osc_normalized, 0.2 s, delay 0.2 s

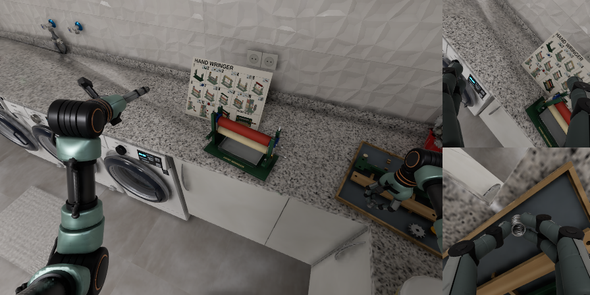R 470 -552 71, -1 5 -100, 95 31 0, 11, tips 0 -14 145, 12 13 146, -12 16 147. L 633 286 385, 87 7 -49, 29 -87 40, 126, tips 0 75 145, 12 -74 147, -12 -74 147. Base. Head 0 49. Camera 133 -1 757, 66 0 -75, 0 -100 0

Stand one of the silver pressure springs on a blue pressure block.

[0.236, 0.207, 0.090, 0.019, -0.011, -0.469, 1.00, 0.000, 0.000, 0.000, 0.000, 0.000, 0.000, 0.000, 0.000, 0.000, 0.004, 0.001, -0.002, 0.000, 0.000, 0.000, -1.00, 0.000, 0.000, 0.000, 0.000, 0.000, 0.000, 0.000, 0.000, 0.000, 0.000, 0.000, 0.000, 0.000, 0.000]
